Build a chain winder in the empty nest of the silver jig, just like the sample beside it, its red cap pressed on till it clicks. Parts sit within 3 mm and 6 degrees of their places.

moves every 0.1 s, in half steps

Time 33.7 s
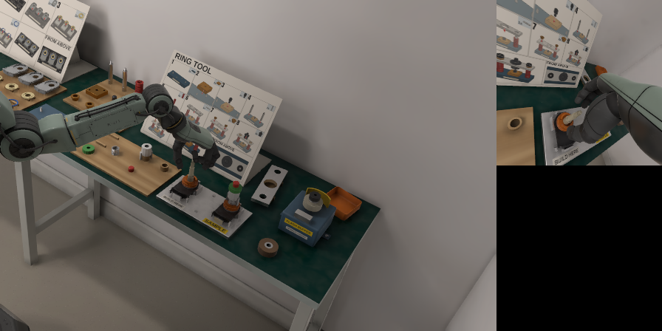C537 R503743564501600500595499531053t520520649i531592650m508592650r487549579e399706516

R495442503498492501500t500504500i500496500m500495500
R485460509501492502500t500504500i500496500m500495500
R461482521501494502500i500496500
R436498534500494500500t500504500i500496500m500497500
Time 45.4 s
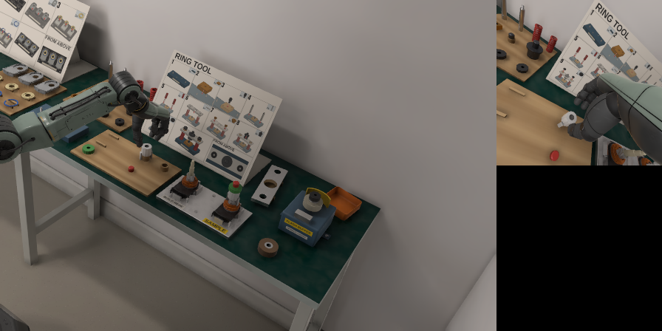C537 R466750594501600500560500580046t519524649i531588650m508589650r487548580e383713519

R498506501
hold
hold
hold
R502512499
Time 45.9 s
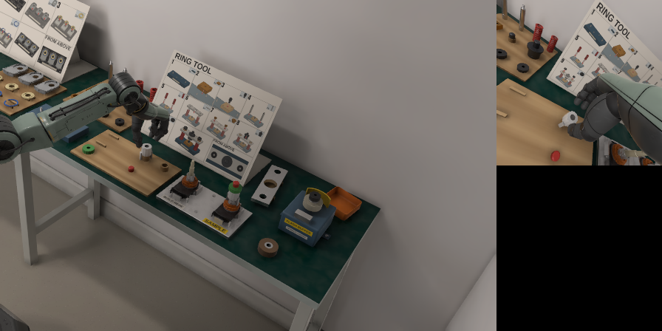C537 R466751594501600500560500580046t519524649i531588650m508589650r487548580e383714518

R500526500501500502500
R500530500
R500524500
R499520498
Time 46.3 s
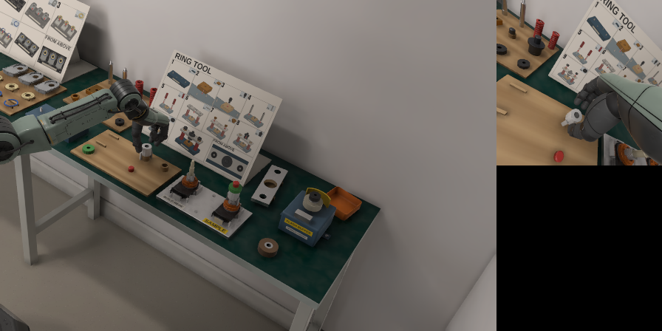C537 R466756594500600500560500580046t519524649i531588650m508589650r487548580e383714518

R499514498
R500508500
hold
R500500500
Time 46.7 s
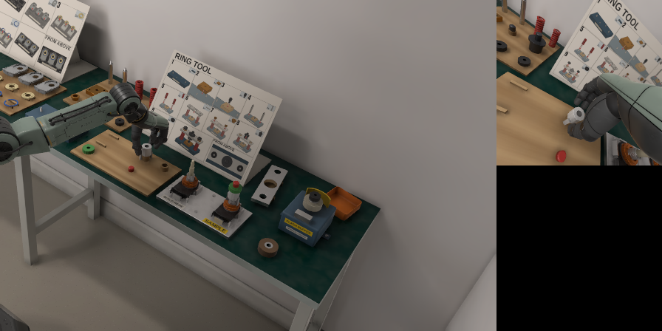C537 R466758594500600500560500580046t519524649i531588650m508589650r487548580e382714518

Rt500505500i500497500m500498500
Rt500508500i500493500m500494500
Rt500511500i500490500m500491500
Rt500511500i500489500m500489500
Rt500505500i500493500m500489500
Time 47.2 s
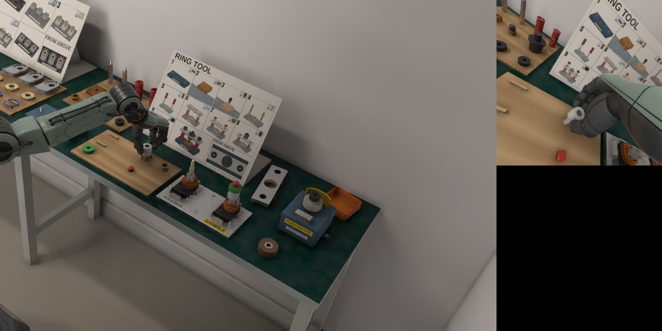C537 R466758594500600500560500580027t519534649i531579651m508581650r487548580e382714518

Rt500499500i500498500m500498500
Rt501508497i499496498m500498498r500500499
Rt502516495i499493497m500496497r500500496
hold
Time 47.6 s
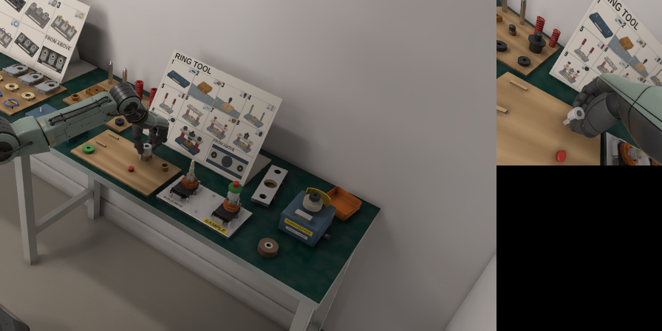C537 R466758594500600500560500580025t519534649i531577650m508579650r487548578e382714518

Ri499492498m499494498r500500496
Rr500500497
Rt501514496i498492498r500500497
Rm500493498r500501497
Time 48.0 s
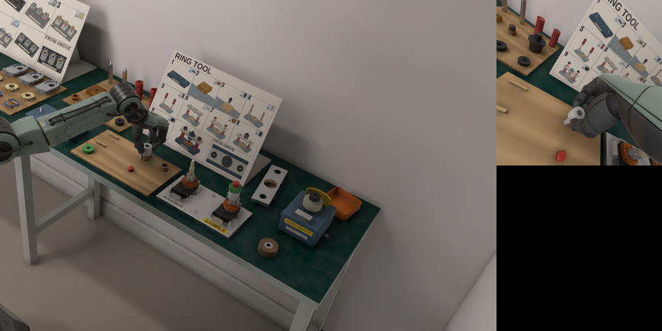C537 R466758594500600500560500580024t519535648i532577650m508579650r487549574e382714518

R500496500t501515496m500493497r500501497
R500482500t502515496i498491497r500501497
R500466500500502500500r500501497
R500454500500512500500t502516496r500501497
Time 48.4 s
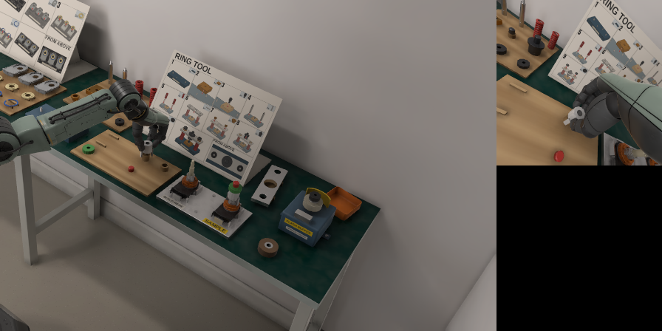C537 R466754594500600500561500579024t519535648i531577650m508578649r487550570e383714518

R502450499500522500500i499491498m500493498r500501498
R508448493500526500500t502518495m500492497r500502498
R517450485500528500500i499490497
R538450470500532500500
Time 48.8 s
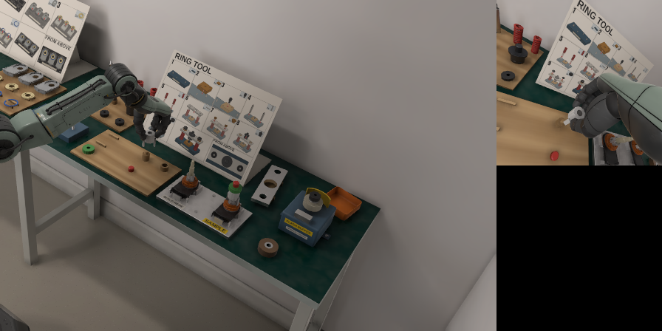C537 R468743592500600501575499567023t519535648i531577650m508579649r487552567e383713519

R557450456500534500500t502518495
R566456446498534501500
R570462441497534499500
R572464442499534498500
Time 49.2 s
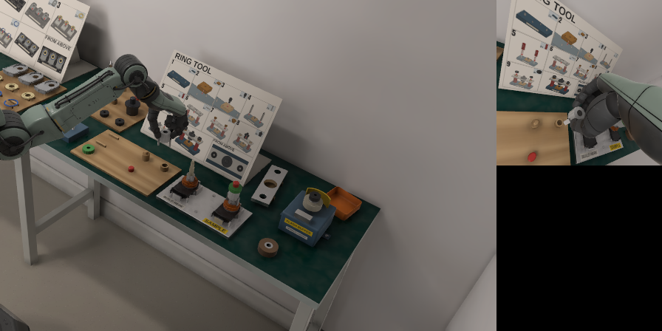C537 R482734581500600501589499545023t519535648i531577650m508578649r487552567e390710520

R571466443499536498500
R570468441499536498500
R566472446499534498500
R553486456499532498500
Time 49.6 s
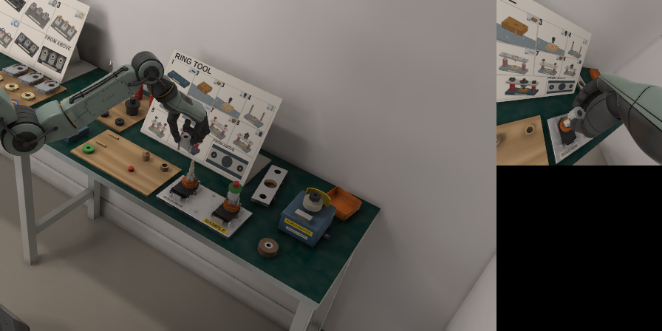C537 R497727569501600501598499520023t519535648i531577650m508578649r487552567e399705521

R538500470499530498500
R519518486499528498500
R507530496499524498500
R500536500497516499500
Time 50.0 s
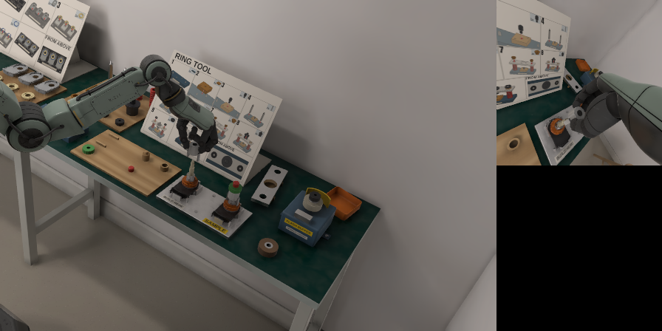C537 R503730564501600501600499498023t519535648i531577650m508578649r487552567e401703522

R498532501497508499500
R498520501500504500500
hold
hold
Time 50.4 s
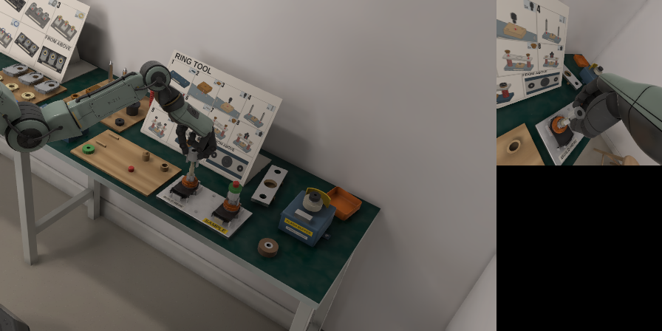C537 R502734564501600500600499494023t519535648i531577650m508578649r487552567e400704522

hold
R501502502499500498500
R501506502499504498500
R501508502
